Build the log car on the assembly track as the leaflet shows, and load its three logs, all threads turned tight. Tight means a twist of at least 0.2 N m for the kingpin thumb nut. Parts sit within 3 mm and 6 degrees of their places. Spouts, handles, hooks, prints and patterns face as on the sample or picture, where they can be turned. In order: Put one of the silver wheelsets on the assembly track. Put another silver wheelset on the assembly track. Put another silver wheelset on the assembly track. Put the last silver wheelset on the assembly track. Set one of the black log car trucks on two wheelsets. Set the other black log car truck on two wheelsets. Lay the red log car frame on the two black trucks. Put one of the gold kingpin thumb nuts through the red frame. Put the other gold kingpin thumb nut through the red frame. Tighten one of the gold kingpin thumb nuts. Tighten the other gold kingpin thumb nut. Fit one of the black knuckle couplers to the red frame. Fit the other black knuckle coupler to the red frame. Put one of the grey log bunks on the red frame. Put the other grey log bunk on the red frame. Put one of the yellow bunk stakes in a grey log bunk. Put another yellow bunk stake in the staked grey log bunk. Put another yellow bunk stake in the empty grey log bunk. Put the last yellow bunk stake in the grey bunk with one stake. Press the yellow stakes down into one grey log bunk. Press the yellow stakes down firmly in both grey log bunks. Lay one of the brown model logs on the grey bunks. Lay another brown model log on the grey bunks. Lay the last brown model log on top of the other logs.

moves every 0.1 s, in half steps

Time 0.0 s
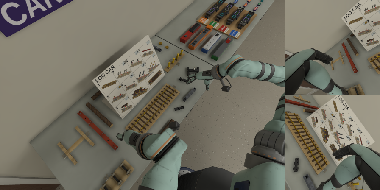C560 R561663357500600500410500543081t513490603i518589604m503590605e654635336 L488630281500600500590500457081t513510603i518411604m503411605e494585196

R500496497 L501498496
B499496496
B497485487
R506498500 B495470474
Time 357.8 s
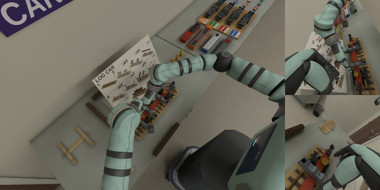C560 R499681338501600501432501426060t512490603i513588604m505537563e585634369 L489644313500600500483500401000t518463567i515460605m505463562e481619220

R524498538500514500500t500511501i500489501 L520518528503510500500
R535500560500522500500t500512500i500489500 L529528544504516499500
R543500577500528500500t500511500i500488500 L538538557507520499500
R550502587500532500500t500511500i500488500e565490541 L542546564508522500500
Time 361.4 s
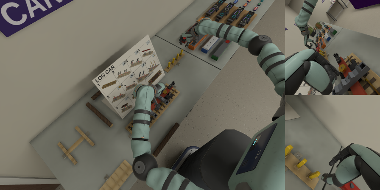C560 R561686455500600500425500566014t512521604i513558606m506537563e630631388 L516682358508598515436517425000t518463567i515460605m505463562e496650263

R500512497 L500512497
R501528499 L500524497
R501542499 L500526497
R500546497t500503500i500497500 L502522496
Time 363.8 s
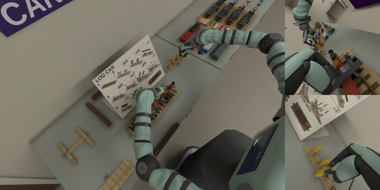C560 R557688431500600501407499537000t512529604i513547606m506537555e641628388 L516690358509598516436518425000t518463567i515461604m505463562e498655263

R477472394497458500500m500501498
R477474394497458500500
R477474394499458499500 Li499495502
R477472394500458500500
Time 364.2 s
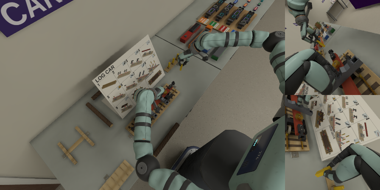C560 R551682405500600501400500503000t512529604i513547606m506538553e644626388 L516690358509598516436518425000t518463567i515461604m505463562e498655263

R477474394499458501500
R475474395497458500500
R475474395499456499500
R471472397499456499500e462494502 Li499496501
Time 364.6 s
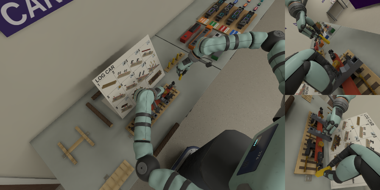C560 R546677382500600501404501471000t512529604i513547606m506538553e641625388 L516690358509598516436518425000t518463567i515460604m505463562e498655263

R467474398497458500500
R456474402497458500500 Li499497501
R448476407500456500500 Li499496501
R440478414500458500500
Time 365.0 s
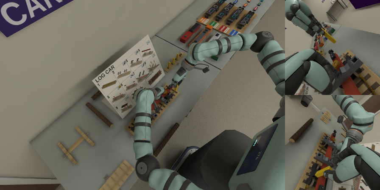C560 R538672364500600501417501445000t512529604i513547606m506538553e627625388 L516690358509598516436518425000t518463567i515460604m505463562e497655263

R439480421499462501500 Li499497501
R449494438499468501500 Li499496501
R462510456500476500500
R478524476500486500500 Li499496501
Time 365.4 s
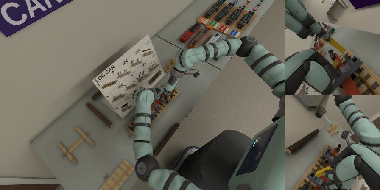C560 R526672349500600501434501425000t512529604i513547606m506538553e611628385 L516690358509598516436518425000t518463567i514459604m505463562e497655263

R492532491
R499522499
Li499497501
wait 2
Li499497501
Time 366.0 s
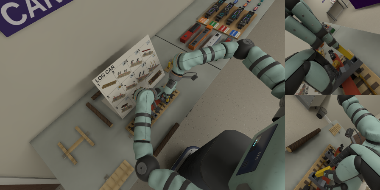C560 R525676349500600501434500425000t512529604i513547606m506538553e609631384 L516690358509598516436518425000t518463567i514459604m505463562e497655263

hold
R500500503 Li499498501
R501500504 Li499497501
Li500498501
Li500499500
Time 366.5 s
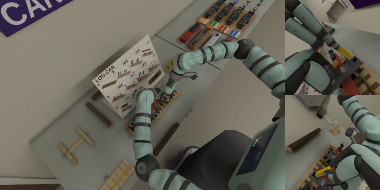C560 R526676349500600501434500425000t512529604i513547606m506538553e610631384 L516690358509598516436518425000t518463567i514460604m505463562e497655263

Li500501500
hold
Li500501500
R499498499500502500500 Li500501499
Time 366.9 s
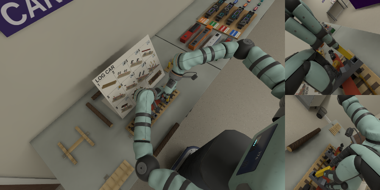C560 R526676350500600501434500425000t512529604i513547606m506538553e610631384 L516690358509598516436518425000t518463567i515461604m505463562e497655263

R499500499497506500500 Li500499499
R500502497497506500500
R500502497500506500500 Li500501500
R499506499500506500500t503513496
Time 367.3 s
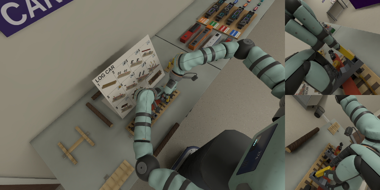C560 R526677349500600499431500428000t512529604i513547606m506538553e610631384 L516690358509598516436518425000t518463567i515461603m505463562e498655263

R499514499e499504499 Li500503499
R499522499 Li501504498
R499524499 Li501505498
R501516499
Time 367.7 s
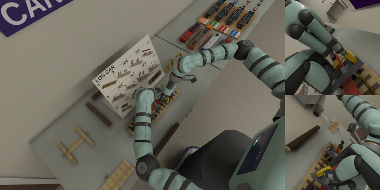C560 R525681349500600499430499429000t513529604i513547606m506538553e610633384 L517690358509598516436518425000t518463567i515462603m505463562e498655263

R501508499 Li501505498
Li501506497
hold
R499498499
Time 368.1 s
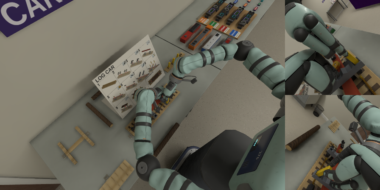C560 R526682349500600499430499429000t513529604i513547606m506538553e611633384 L517690358509598516436518425000t518463567i515463603m505463562e498655263

Li501506497
Li501506497
Li501507497
R499500499
R499498499
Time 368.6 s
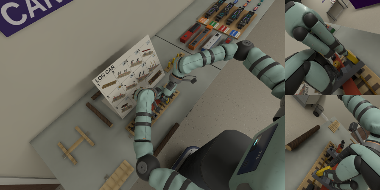C560 R526682349500600499430499429000t513529604i513547606m506538553e611633384 L517690358509598516436518425000t518463567i517465603m505463562e498655263

Li499504498
Li499504498
Li499502498
Rt501508498i501491497 Li499503498
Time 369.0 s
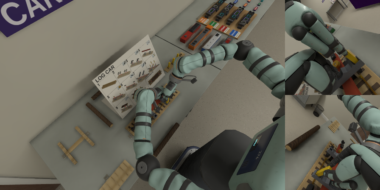C560 R526682349500600499430499429000t513529604i513547606m506538553e611633384 L517690358509598516436518425000t518463567i517466602m505463562e498655263

R499502499t500502499i500498499 Li498501499
R499504499t500499500i500501500
R499504499t500499500i500501500
Rt501498500i500502500 Li499500500
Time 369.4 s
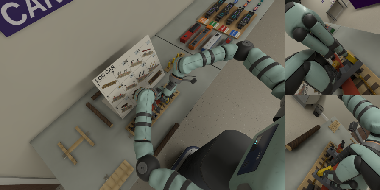C560 R526682349500600499430499429003t513528604i513548606m506538553e611634384 L517690358509598516436518425000t518463567i516467601m505463562e498655263

Rt501498500i500502500
Rt500493500i499509499m500500502
Rm500499505
Rt499497500i499506500m500499504
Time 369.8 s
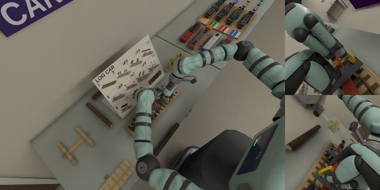C560 R526682349500600499430499429011t513522604i513555605m506538555e611634384 L517690358509598516436517425000t518463567i516467601m505463562e498655263

Ri500502500m500499506
R499492499 Li499499500
R499474499m500500504
R500454500
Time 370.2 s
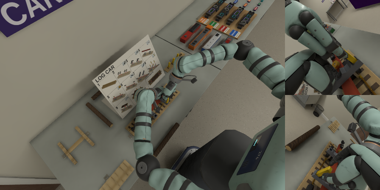C560 R526680349500600499430499429012t513522604i513557605m506536561e611632384 L517690358509598516436517425000t518463567i516467601m505463562e498655263

R504434504
R513428515500504500500t500499500i500501500 Li499500500
R530442533500520500500
R543464550499534499500m500500501 Li500501500
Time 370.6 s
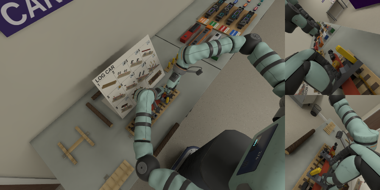C560 R529667353499600499425499434013t513521604i513558605m506537562e616624386 L517690358509598516436518425000t518463567i516466601m505463562e498655263

R555488569499544499500
R557508581500548500500 Li500502499
R548520589501550499500
R534524594500550497500e554488500
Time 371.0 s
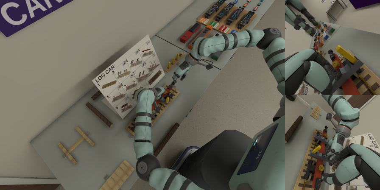C560 R541667371499600499407499464013t513521604i513558605m506537562e634621388 L517690358508598516436517425000t518463567i516467601m505463562e498655263

R518526597499550499500
R507526599501550499500
R502528601501548499500 Li500502499
R501528602501548499500
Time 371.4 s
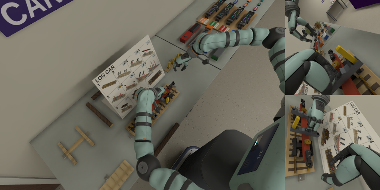C560 R544674393500600498400500501013t513521604i513558605m506537562e639621388 L517690358508598516436517425000t518463567i516467601m505463562e498655263

R500528600503548500500
R500528600503548500500 Li500503499
R500528600501548499500
R500528598501546499500
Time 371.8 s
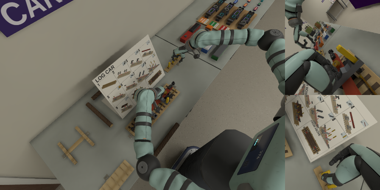C560 R545680416500600498407501537013t513521604i513558605m506537562e636624388 L516690358508598516436517425000t518463567i517468601m505463562e498655263

R500526592503544500500 Li500502499
R499522582503540500500 Li501502499
R499516561503532500500 Li501501500
R497510538503520500500
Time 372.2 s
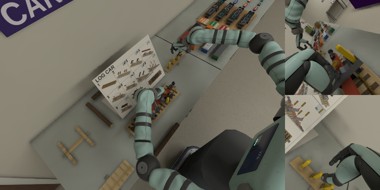C560 R545685435499600499422500562014t513521604i513558605m506537562e628627388 L517691358508598516436517425000t518463567i517471599m505463562e498655263

R496504517501508499500
R497500503501502499500 Li500499500
Li500498501
Li499498501
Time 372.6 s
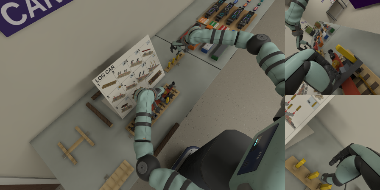C560 R545686437500600499424500565014t513521604i513558605m506537562e627628388 L517691358508598515436517425000t518463568i517471599m505463562e498655263

Li499497502
Li498496502
R497496494
R497496494 Li498495502
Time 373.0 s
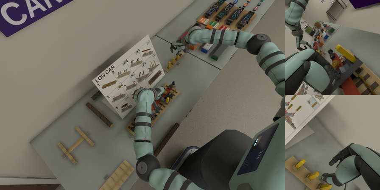C560 R545686437500600499424500565014t513521604i513558605m506537562e627628388 L516691358508598515436517425000t518463567i517471599m505463562e498655263

Li497495503
Li497494503
hold
hold
